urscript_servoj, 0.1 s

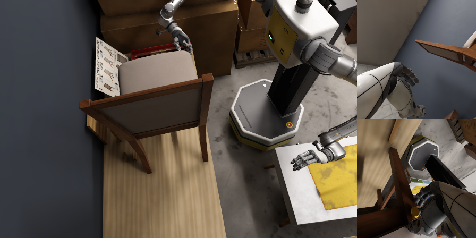R joints 48 71 -46 97 145 -76 148, 565 -215 397, 16 99 0, -69 11 -72, 51, tips 13 19 134, 25 87 135, 7 85 135, -11 45 68. L joints -55 46 12 120 46 45 -8, 314 577 345, 96 12 -27, -28 12 -95, 59, tips 12 -13 134, 25 -89 135, 6 -89 135, -11 -89 131. Torso joints 685. Base. Camera 825 748 1598, -6 -44 -90, -93 34 -10
servoj([0.8422, 1.2306, -0.8051, 1.6968, 2.5321, -1.3343, 2.5877]) # right
rq_move(130) # right
set_thumb([0.013, 0.019, 0.134]) # right
set_index([0.025, 0.087, 0.135]) # right
set_middle([0.007, 0.085, 0.135]) # right
set_ring([-0.011, 0.045, 0.068]) # right
servoj([-0.9647, 0.7995, 0.2059, 2.0934, 0.8044, 0.7869, -0.1449]) # left
rq_move(109) # left
set_thumb([0.012, -0.013, 0.134]) # left
set_index([0.025, -0.089, 0.135]) # left
set_middle([0.006, -0.089, 0.135]) # left
set_ring([-0.011, -0.089, 0.131]) # left
set_torso([0.685])
set_base([0.000, 0.000, 0.0000])

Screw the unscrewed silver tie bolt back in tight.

servoj([0.8417, 1.2299, -0.8049, 1.6971, 2.5307, -1.3315, 2.5861]) # right
rq_move(124) # right
set_thumb([0.014, 0.018, 0.134]) # right
set_index([0.025, 0.089, 0.135]) # right
set_middle([0.007, 0.084, 0.136]) # right
set_ring([-0.011, 0.044, 0.071]) # right
rq_move(108) # left
set_thumb([0.013, -0.013, 0.134]) # left
set_ring([-0.011, -0.090, 0.131]) # left
set_base([0.000, 0.000, 0.0001])
